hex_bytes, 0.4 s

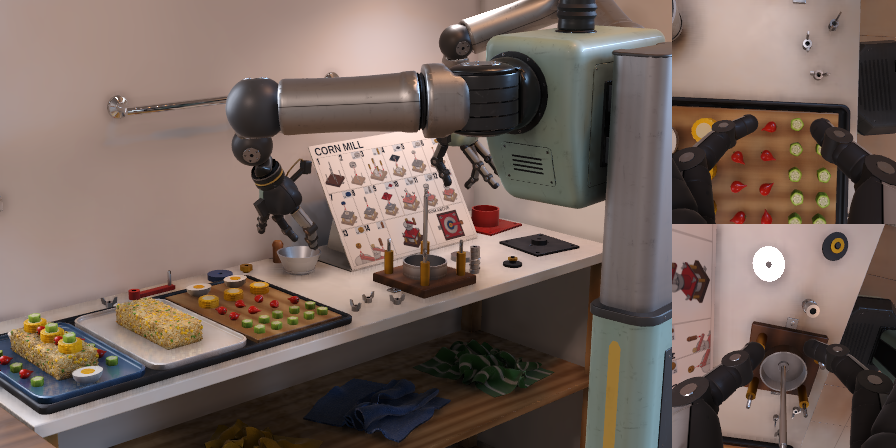R 269 543 2399, 6 99 8, 84 -1 -55, 32, tips 0 -26 145, 23 102 129, 0 24 146, -23 101 131. L -69 592 2104, 38 86 34, 63 3 -77, 43, tips 0 32 145, 23 -102 129, 0 -30 146, -23 -103 129. Base. Camera 748, 0 26 97, 100 0 0

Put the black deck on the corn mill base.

C6692C9927C5730B32BF5800800800800800800800800800800800800805801801800800800A6B800800800800800800800800800800800800800800800
